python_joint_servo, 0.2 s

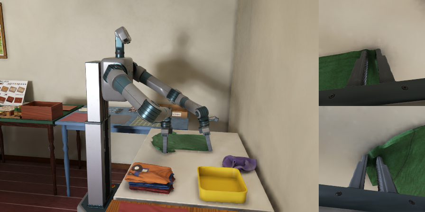R joints 62 48 -100 127 -124 78 -95, 406 -215 794, 0 0 -100, 0 100 0, 21. L joints 61 -10 -78 51 44 -77 61, 704 -139 797, 26 0 -97, 0 -100 0, 20. Torso joints 774. Base. Camera 539 -1867 1472, -10 97 -22, 99 11 2
right.servo_j([1.091, 0.834, -1.743, 2.220, -2.166, 1.369, -1.665])
right.gripper.move(0.021)
left.servo_j([1.073, -0.173, -1.359, 0.889, 0.771, -1.349, 1.069])
left.gripper.move(0.020)
torso.move(0.774)
base.move(0.000, 0.000, 0.000)

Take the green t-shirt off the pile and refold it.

right.servo_j([1.089, 0.825, -1.743, 2.211, -2.158, 1.369, -1.667])
right.gripper.move(0.013)
left.servo_j([1.068, -0.159, -1.357, 0.908, 0.770, -1.346, 1.073])
left.gripper.move(0.012)
